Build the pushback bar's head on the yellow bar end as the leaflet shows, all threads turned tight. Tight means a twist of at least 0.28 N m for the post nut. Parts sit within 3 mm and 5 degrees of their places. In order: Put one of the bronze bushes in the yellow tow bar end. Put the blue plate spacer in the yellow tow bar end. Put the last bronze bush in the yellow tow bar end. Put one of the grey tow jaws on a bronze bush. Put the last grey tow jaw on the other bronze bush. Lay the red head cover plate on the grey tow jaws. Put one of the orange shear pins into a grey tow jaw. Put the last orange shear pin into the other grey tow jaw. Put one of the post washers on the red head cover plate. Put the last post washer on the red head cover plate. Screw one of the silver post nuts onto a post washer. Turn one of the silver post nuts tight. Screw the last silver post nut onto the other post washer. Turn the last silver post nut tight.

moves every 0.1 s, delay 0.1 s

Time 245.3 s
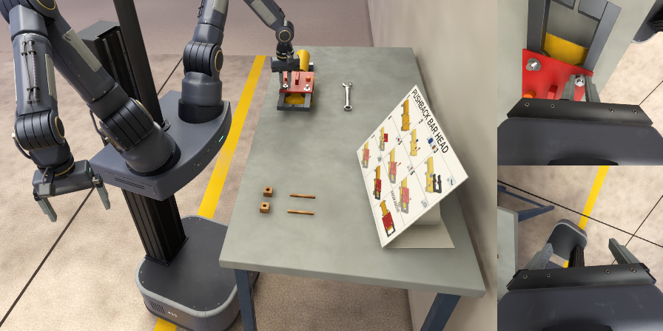C541 R392660399500600500404500473110e374563465 L523701605500600499400500501018e473583610

L499499501500552500500
L499499501500552500500
L499499501500542500500
L499499501500522499500
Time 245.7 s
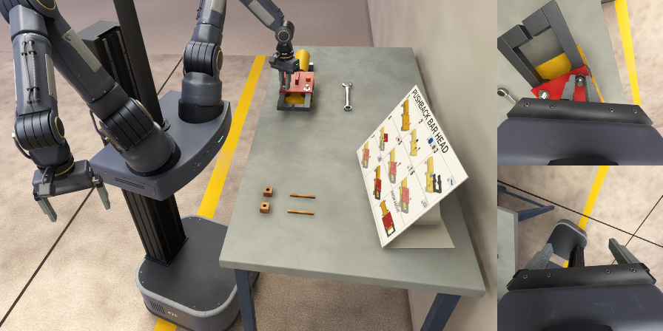C541 R392660400500600500404500473110e374563465 L523701605500600500428500570018e469587615

hold
hold
L500499500500500500500
hold
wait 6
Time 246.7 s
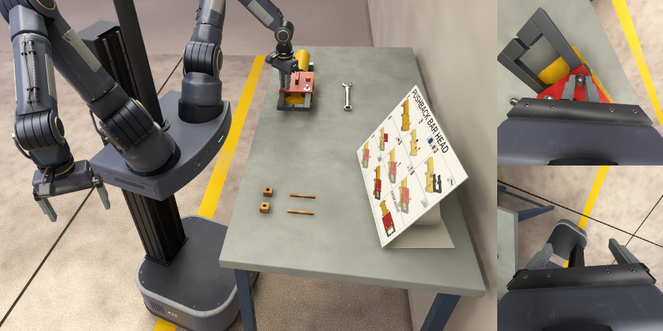C541 R392660399500600500404500473110e374563465 L523701605500600499437501577018e468587616

hold
L500500500500500500522
hold
hold
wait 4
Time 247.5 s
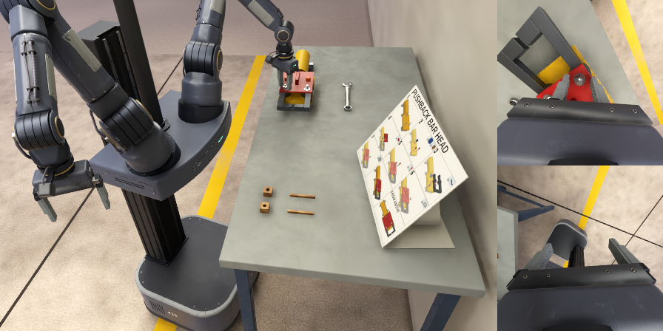C541 R392660400500600500404500473110e374563465 L523701605500600499437501577040e468587616

hold
L499493499
L499483500501501500500
L501475499501499500500
L504471497500496500500
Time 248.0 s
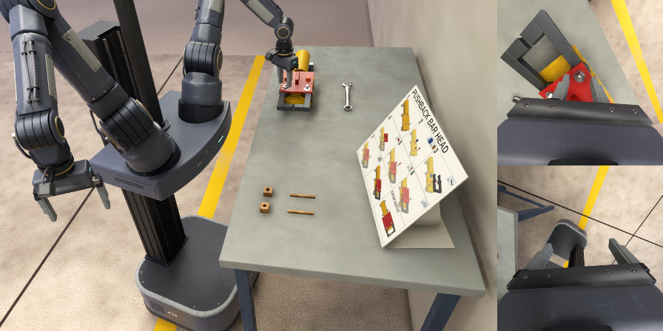C541 R392660400500600500404500473110e374563465 L523697605500600500437500578040e467585614

L512474492500489501500
L524483485500480500500
L534493479500472500500
L539499477500465500500e533514501
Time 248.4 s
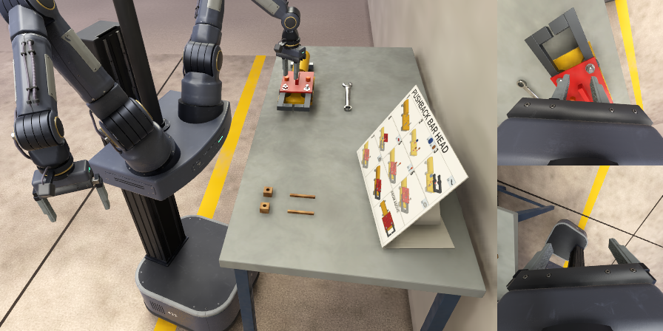C541 R392660400500600500404500473110e374563465 L530688601500600500421500562040e468580608

L541503476500460500500
L538505477500458500500
L537506477500457500500
L537506477500457499500
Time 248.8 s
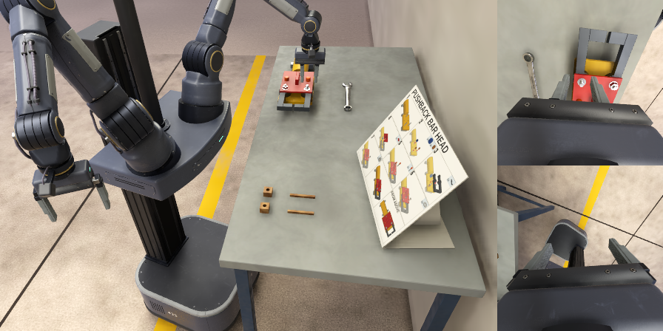C541 R392660400500600500404500473110e374563465 L547689591500600500400500507040e483586608

L538507477500457499500e535517489
L539507476500457500500e535519487
L538507476500460500500e534519484
L538507476500465499500
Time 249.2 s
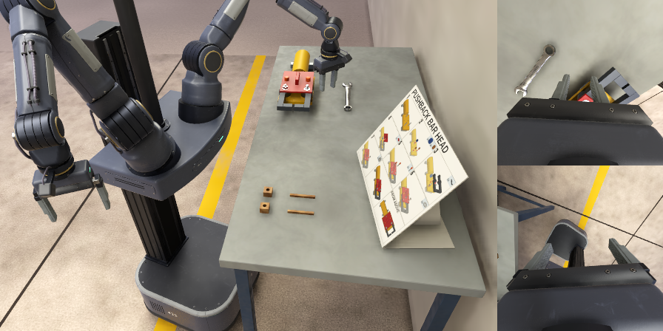C541 R392660400500600500404500473110e374563465 L564693581499600500416499446040e499593603

L534506479500472499500
L525504485500482500500
L515502491500490500500
L505500496500496499500
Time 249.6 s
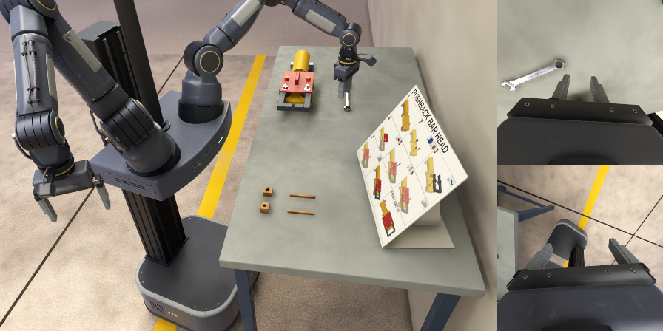C541 R392660399500600500404500473110e374563465 L578695573499600500440499420040e511600596

hold
hold
hold
B503502500
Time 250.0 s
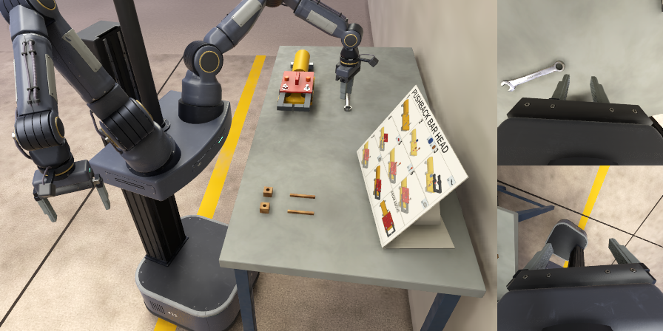C541 R392660399500600500404500473110e374563465 L579695573500600500442500419040e512601595

B513507500
B526515500
B537522500
L503502501500500501500 B546527500
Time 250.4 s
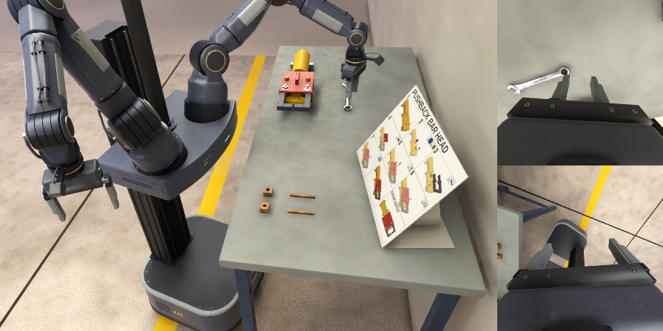C541 R400660400500600500404501473110e380563466 L586695573501600500442500419040e518601595

B548528500
B547528500
B540524500
B531518500
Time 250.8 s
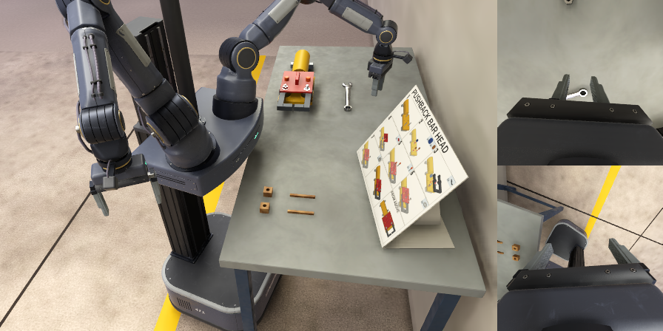C541 R425660403500600500404500473110e403563468 L611696576500600500442500419040e542601598

B518510500
hold
L497498499
hold
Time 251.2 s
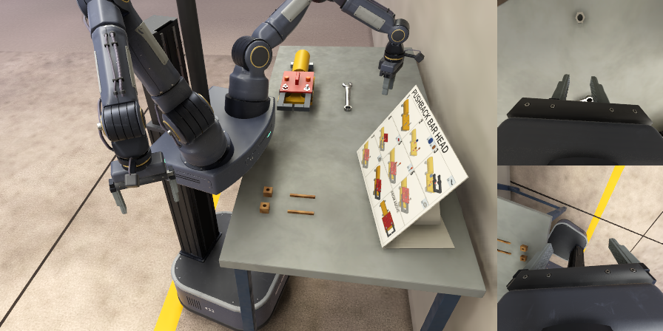C541 R432660404500600500404500473110e413563469 L618695577500600500442500419040e552600599

hold
hold
hold
hold
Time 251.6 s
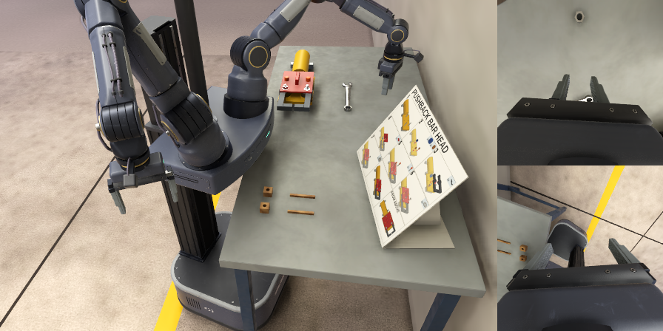C541 R432660403500600500404500473110e413563469 L618695577500600500442500419040e552601599

hold
L507503495500494500500
L517508489500487500500
L527513483500476500500
L533515480500466500500
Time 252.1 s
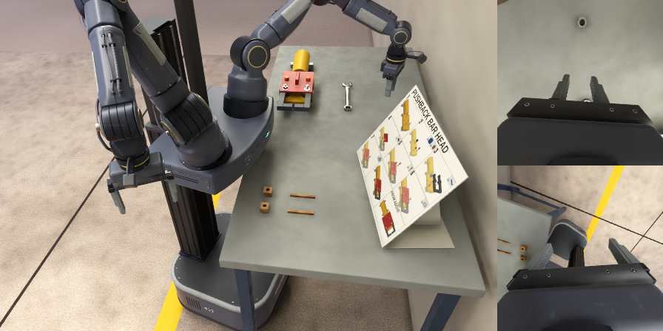C541 R432660404500600500404500473110e413563469 L622697575500600500449500414040e555604596

L535517478500461500500
L533516480501463499500
L526513483500473499500
L519508488500484499500
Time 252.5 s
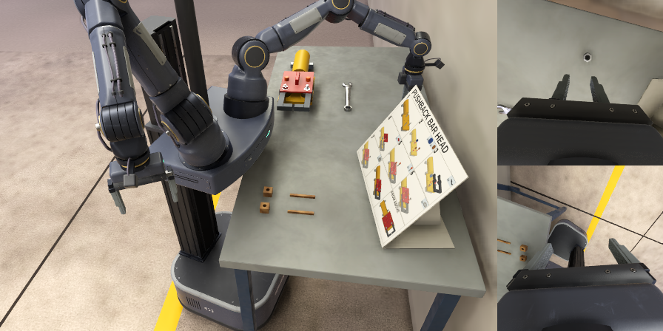C541 R432660403500600500404500473110e413563469 L637705566499600500501500400040e567616583

L510504494500492499500
hold
L499499500
L499499500500500500500
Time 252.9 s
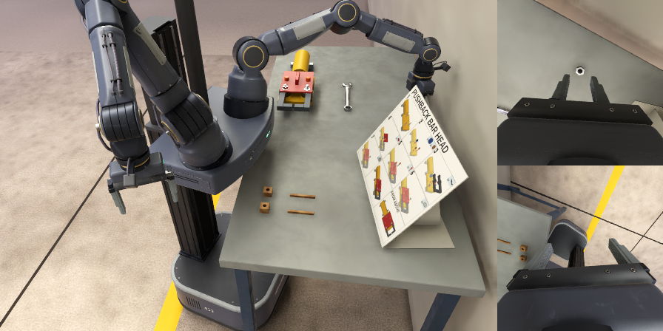C541 R432660403500600500404500473110e413563469 L642707563500600500516500401040e570622578

hold
hold
L499509500500504500500
L499518500500508500500
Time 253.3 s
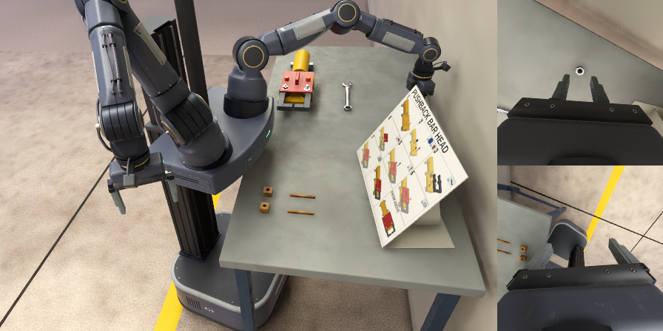C541 R432660403500600500404500473110e413563469 L642707563500600500517500401040e570622578

L499524500500508500500
L499523501500505499500e502516503
L498518501
L499510500500501500500
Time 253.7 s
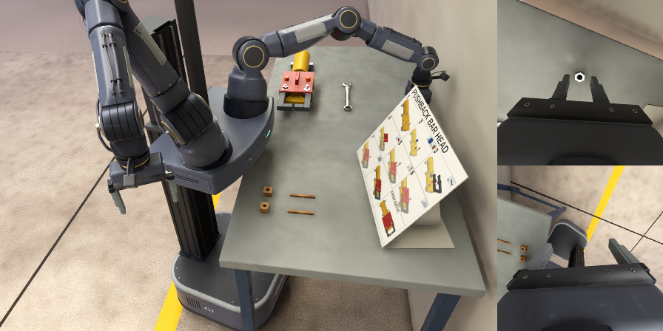C541 R432660403500600500404500473110e413563469 L642717563500600500507500400040e571628578

L500504500
hold
L499499500
hold
L499499500500500500460
hold
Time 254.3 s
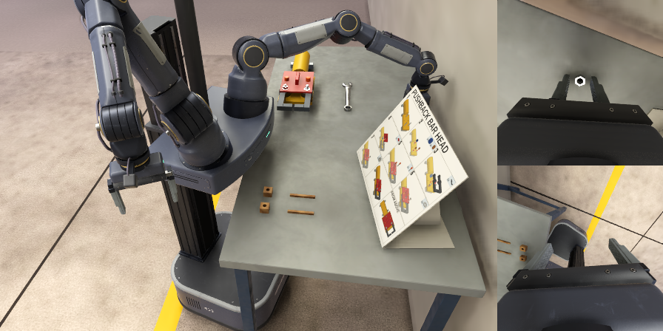C541 R432660403500600500404500473110e413563469 L642720563500600500506500400040e572630577

hold
hold
hold
hold
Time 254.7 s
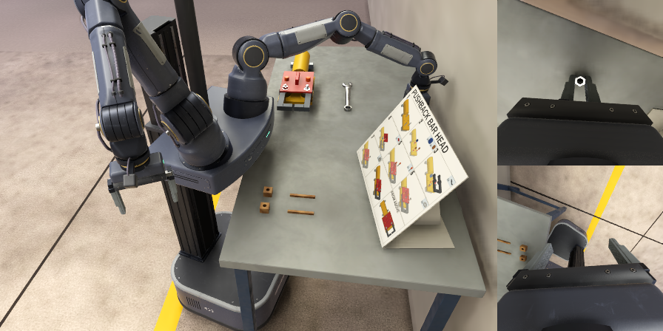C541 R432660403500600500404500473110e413563469 L642720563500600500506500400018e572631577

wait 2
L499487500
L499474500500499499500
L496466501500496499500
L490465503500491500500
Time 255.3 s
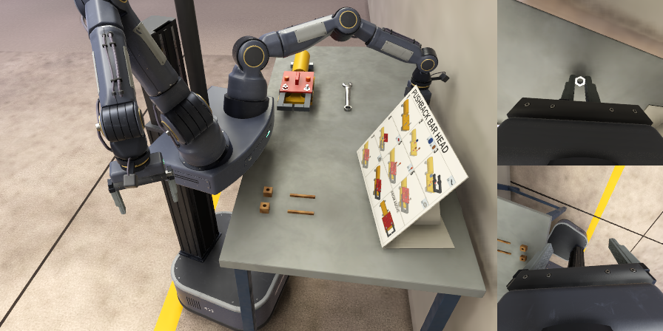C541 R432660403500600500404500473110e413563469 L642715563500600500506500400018e571627578

L478468509500481501500
L465475515500470501500
L457481518500462500500
L455486518499458500500e472459519
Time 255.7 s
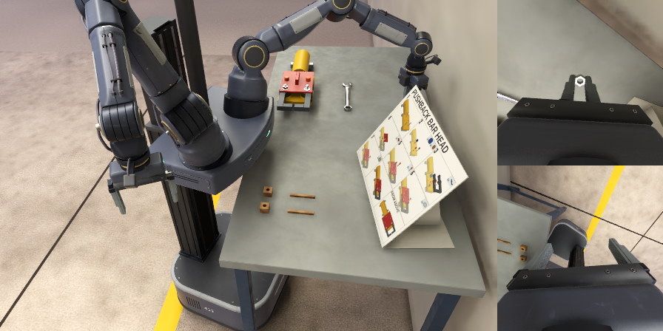C541 R432660403500600500404500473110e413563469 L633702566500600500534500406018e564610584

L456489517499456500500e473465514
L459491516500455501500e475468507
L459492517500453501500e475469503
L461493516500453500500e476472501
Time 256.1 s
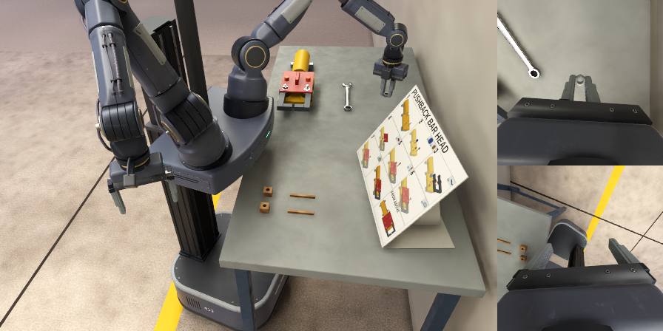C541 R432660404500600500404500473110e413563469 L615697574500600500584500446018e552593590

L461493516500452500500
L462493515500452500500
L463493514499453500500
L462493515499452500500
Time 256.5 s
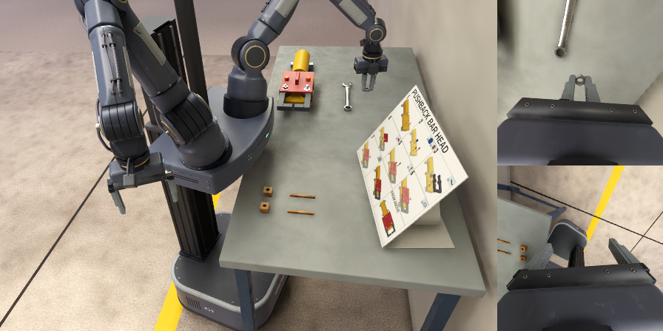C541 R432660403500600500404500473110e413563469 L598694580501600500599499514018e542581589

L462493516500452501500
L463493515500453501500
L462493515500454500500e475484498
L460493516500454500500e472485499
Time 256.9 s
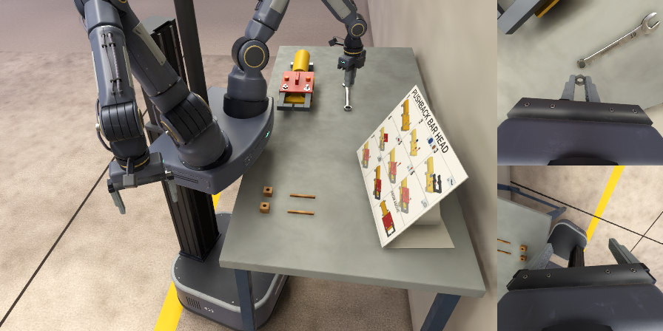C541 R432660403500600500404500473110e413563469 L582691587500600500566500575018e532573587

L459493517500454500500
L460493517500456501500
L465495514500465501500e480489493
L472497511500475500500e489491488
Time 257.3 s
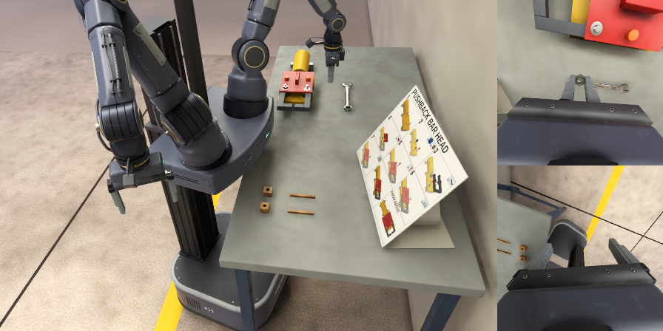C541 R432660404500600500404500473110e413563469 L564688594500600500502500600018e519566585

L476498510500479500500e494492485
L476499510500479500500e497494486
L472504512500478501500e499497490
L471509513500479501500e503500494
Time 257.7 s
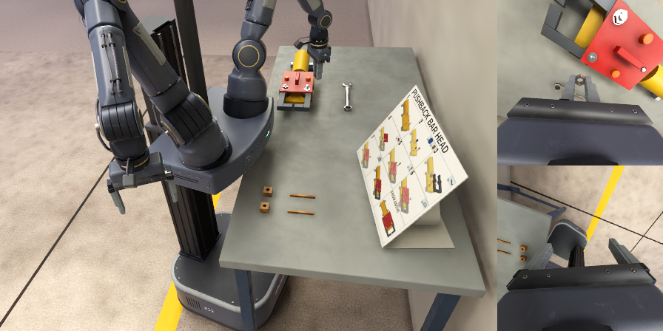C541 R432660403500600500404500473110e413563469 L553688598501600500467501594018e515563580

L481515509500486500500e516505496
L493518504501494500500e525508496
L498513501
hold
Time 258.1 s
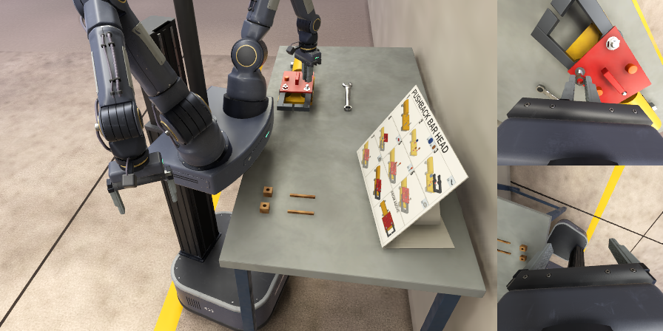C541 R431660403500600500404500473110e413563469 L545694601500600500448500585018e521564578

L500500500
hold
L500500500
L500502500
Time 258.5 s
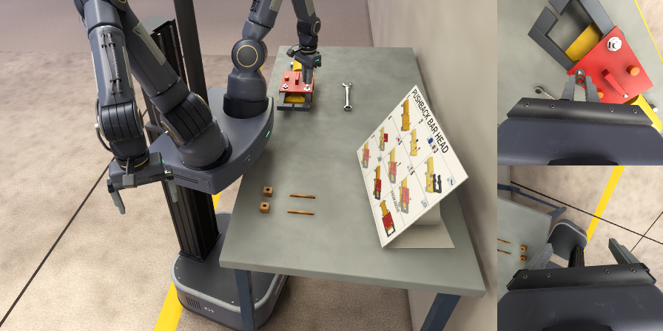C541 R432660403500600500404500473110e413563469 L545695601500600500448500585018e523565578

L501504500
L501505500e509504497
L500504500e509503496
L500503499e507502498
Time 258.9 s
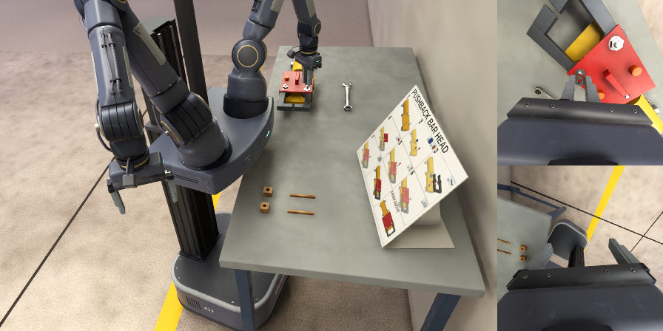C541 R432660404500600500404500473110e413563469 L545697601500600500448500585018e525566577

L499502499e506502498
L499502500e505502498
L500502500e504503499
L500504500e505503500
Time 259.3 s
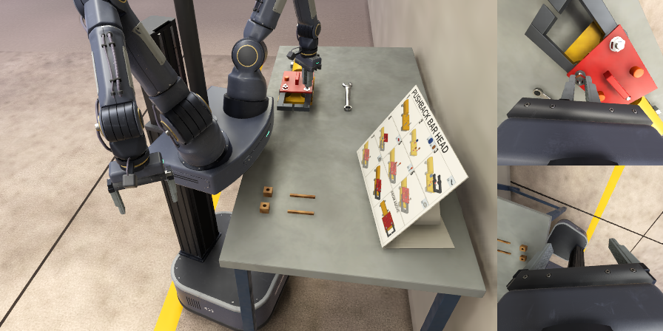C541 R432660403500600500404500473110e413563469 L545698601500600500448500585018e528567576

L500504500
L500503500
L500503500
L499503500
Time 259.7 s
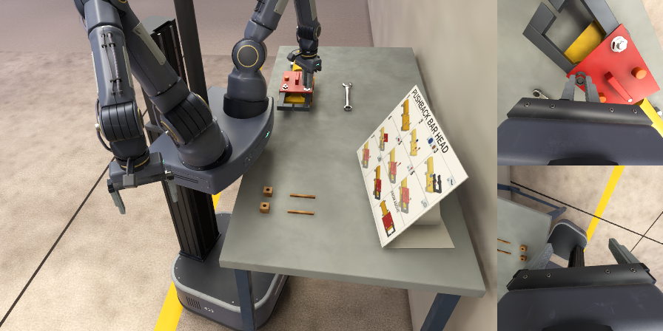C541 R432660403500600500404500473110e413563469 L545699601500600500448500585018e530568577

L499502500
L500499500
hold
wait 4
L499500500500523500500
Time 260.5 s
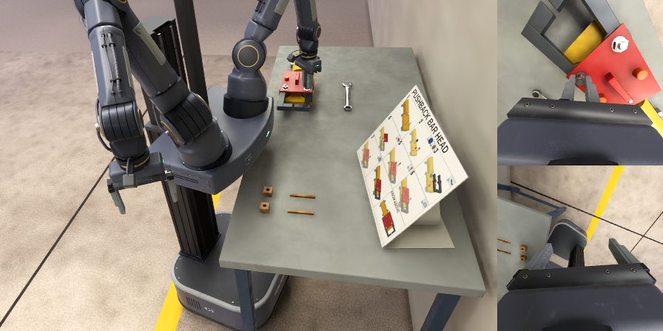C541 R432660404500600500404500473110e413563469 L545700601500600500448500585018e531569577

L499500500500546500500
L499500500500553500500
L499500500500554500500
L499500500500555500500
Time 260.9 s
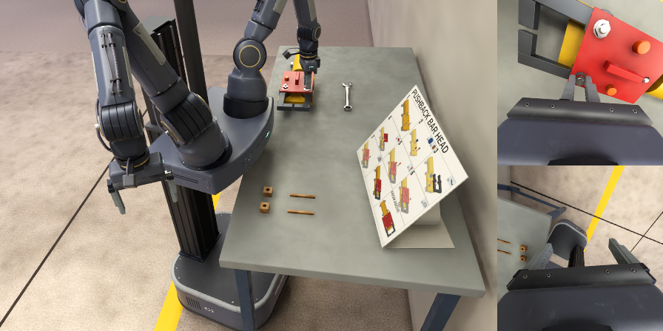C541 R432660403500600500404500473110e413563469 L545700601500600500498500600018e528568580

L499500500500554500500
L499500500500554500500
L499500500500555500500
L499500500500555500500
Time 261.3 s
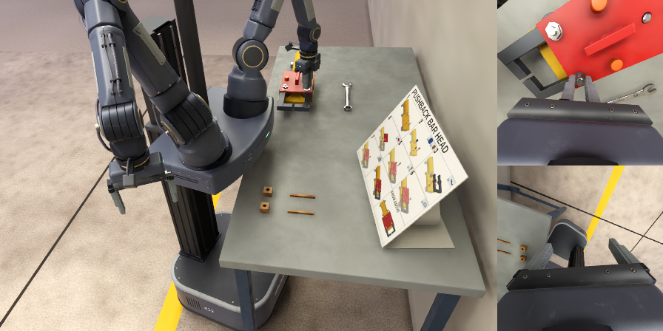C541 R432660403500600500404500473110e413563469 L545700601500600500573500569018e525568585

L499500500500554500500
L499500500500554500500
L500500500500554500500
L500500500500555500500
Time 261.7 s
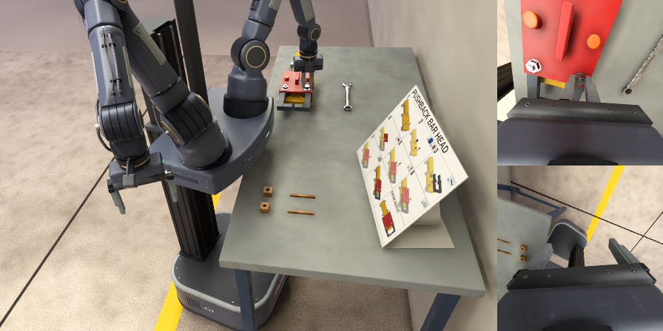C541 R432660403500600500404500473110e413563469 L545700601500600500600500494018e522568588

L500500500500554500500
L500500500500555500500
L500500500500555499500
L500500500500555499500
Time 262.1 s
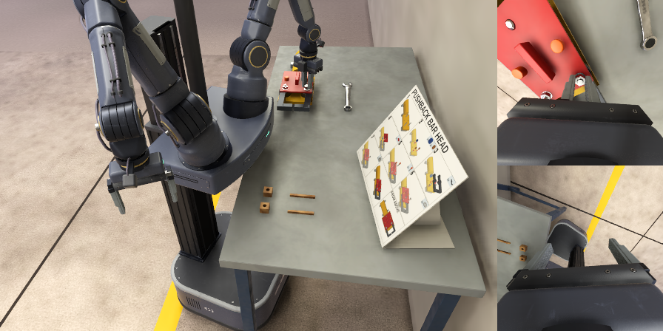C541 R432660403500600500404500473110e413563469 L545700601500600500563500422018e520569591

L500499500500555500500e492501509
L500499500500555500500
L500499500500555499500
L500499500500555500500
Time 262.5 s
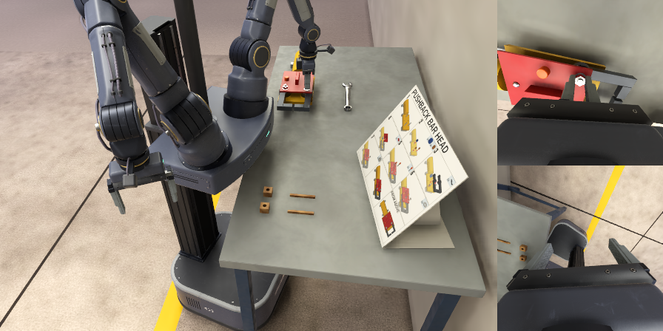C541 R432660404500600500404500473110e413563469 L545701601500600500485500401018e517569594

L500499500500554500500
L500499500500555499500
L500499500500555499500
L500499500500555500500
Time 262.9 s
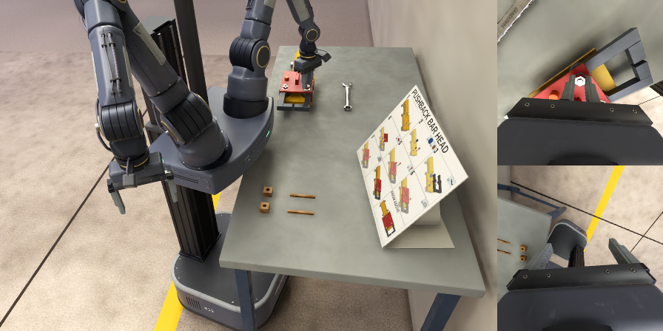C541 R432660404500600500404500473110e413563469 L545701601500600500417500444018e515570597

L500499500500554500500
L500499500500555499500
L500499500500555500500
L500499500500556500500
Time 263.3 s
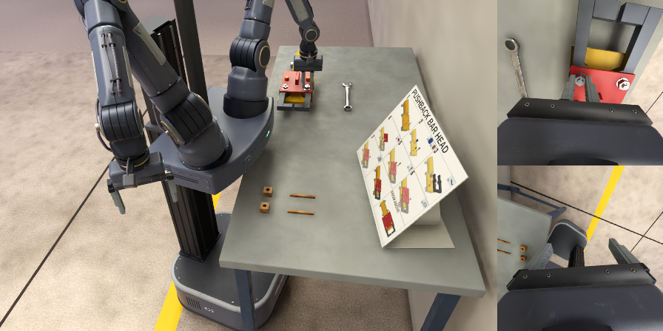C541 R432660404500600500404500473110e413563469 L545701601500600500402500522018e513571599

L500499500500555499500e492503508
L499499500500554500500
L499499500500552500500
L499499500500542500500
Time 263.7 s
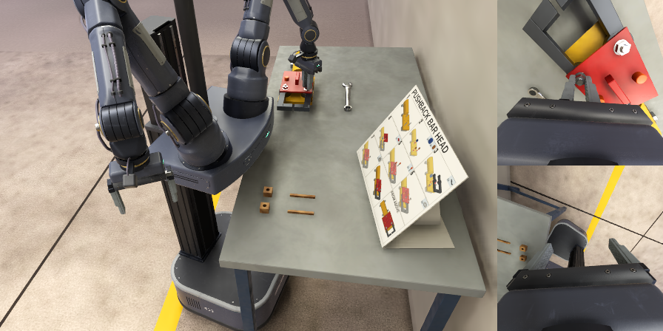C541 R432660404500600500404500473110e413563469 L545701601500600500451500587018e510572602

L499499500500530500500e493504507
L499500499500525500500e484510519
L498500499499524500500e472522534
L499500500500519500500e470526536
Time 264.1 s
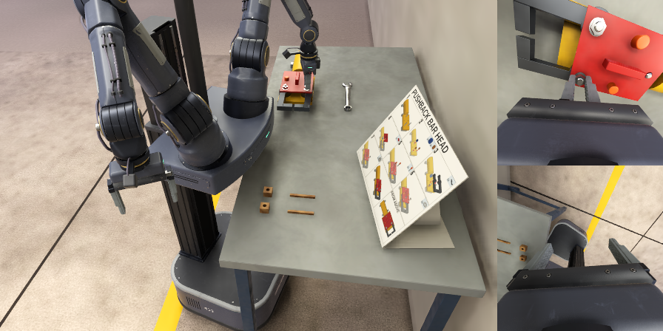C541 R432660404500600500404500473110e413563469 L545701601500600500501500600018e506575607

L499499500500509500500
hold
hold
hold
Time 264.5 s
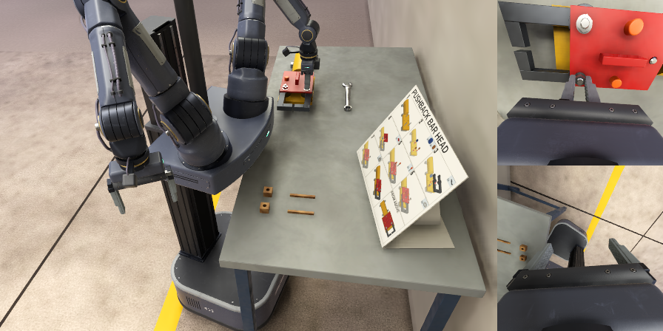C541 R432660404500600500404500473110e413563469 L545701601500600500518500598018e498581616

L500500500500500500500
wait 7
L500500500500500500512
hold
hold
hold
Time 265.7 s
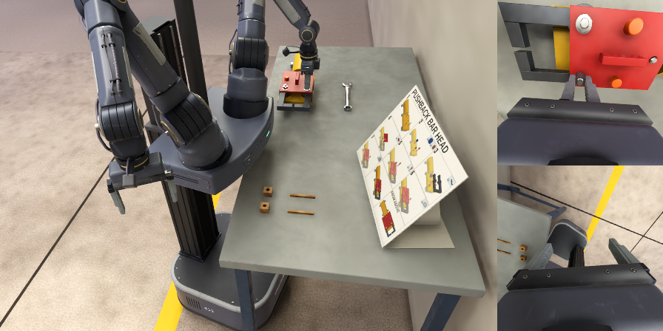C541 R432660404500600500404500473110e413563469 L545701601500600500519500598019e498581616

hold
hold
L500499499500496500500
L499499499500478500500
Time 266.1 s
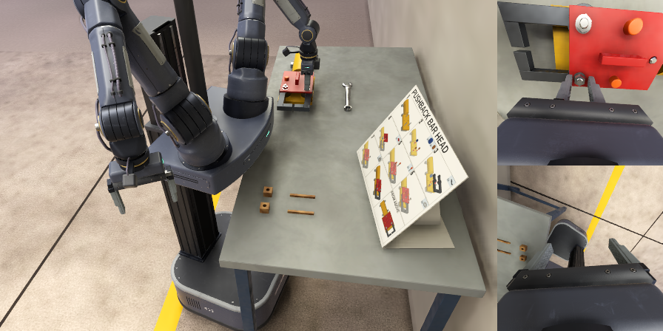C541 R432660404500600500404500473110e413563469 L545701601500600500518500598030e498581616

L499499500500458500500
L500500500500450500500
L500500500500449500500e508493491
L500499499500448500500
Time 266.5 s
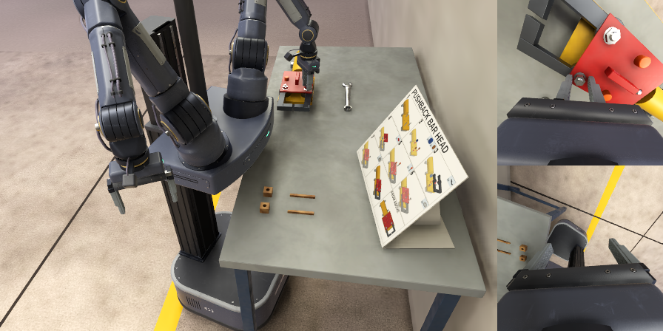C541 R432660404500600500404500473110e413563469 L545701601500600500459500591030e501578612

L500499500500447500500
L500500500500449500500
L500500500500449500500e507495492
L499499499500448500500
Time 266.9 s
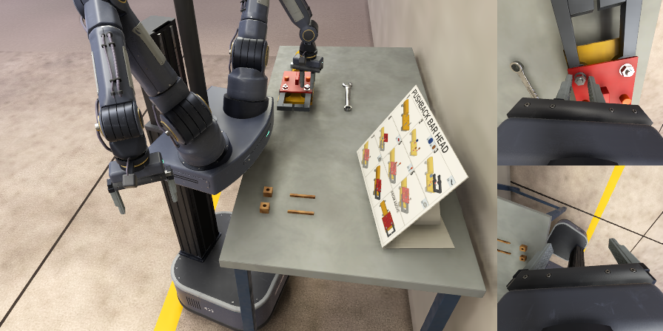C541 R432660404500600500404500473110e413563469 L545701601500600500406500535030e505575608

L499499500500448500500
L500500500500449500500
L500500500500448500500
L500499499500448500500e505498495
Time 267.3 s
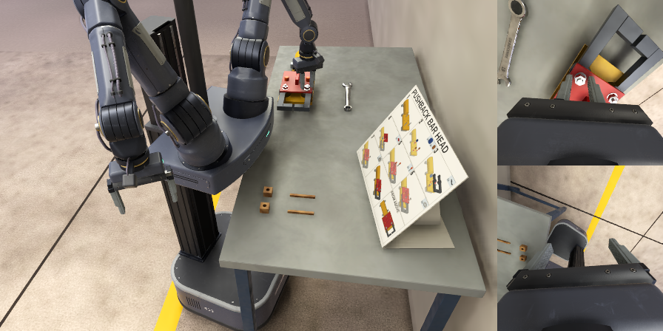C541 R432660404500600500404500473110e413563469 L545701601501600500409501458030e508573604

L499499499500448501500
L499500500500447500500
L500500500500448500500
L500500499500449500500
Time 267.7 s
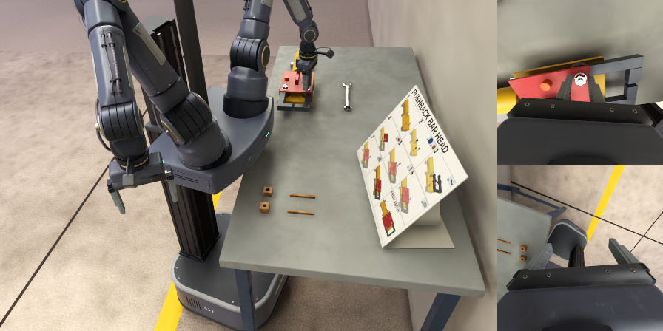C541 R432660404500600500404500473110e413563469 L545701601500600500466500406030e511571601

L500499500500449500500
L500499500499449500500
L500500500500447500500
L500500499500447500500e503499496
